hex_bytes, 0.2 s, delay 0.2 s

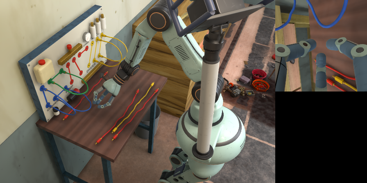R -197 996 937, -66 64 -40, 64 76 15, 20, tips 0 -18 146, 16 9 146, -15 9 147. Base. Camera 1948, 0 70 72, 100 -1 0

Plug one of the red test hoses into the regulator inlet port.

65F80E8A57156A25BBDC1800800800800800800800800800800800800
